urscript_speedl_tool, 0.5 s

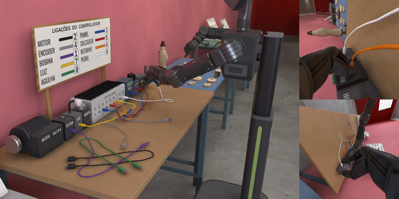R 261 428 2172, -55 81 18, -31 0 -95, 14, tips 12 21 104, 13 58 105, 6 36 62, -8 34 55, -18 33 50. L -23 604 2019, -64 71 29, -40 1 -92, 1, tips 15 -30 104, 14 -49 105, 5 -37 53, -8 -36 47, -19 -36 42. Base. Camera 652, 1 33 94, 100 -2 0

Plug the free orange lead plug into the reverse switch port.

speedl(in_tool([-0.001, 0.000, 0.001, 0.00, 0.00, 0.00]), a=5) # right
rq_move(210) # right
set_thumb([0.000, 0.000, 0.000]) # right
set_index([0.000, 0.000, 0.000]) # right
set_middle([0.000, 0.000, 0.000]) # right
set_ring([0.000, 0.000, 0.000]) # right
set_little([0.000, 0.000, 0.000]) # right
speedl(in_tool([0.012, -0.001, -0.011, 0.00, 0.00, 0.00]), a=5) # left
rq_move(255) # left
set_thumb([0.000, 0.000, 0.000]) # left
set_index([0.000, 0.000, 0.000]) # left
set_middle([0.000, 0.000, 0.000]) # left
set_ring([0.000, 0.000, 0.000]) # left
set_little([0.000, 0.000, 0.000]) # left
set_base([0.000, 0.000, 0.000])
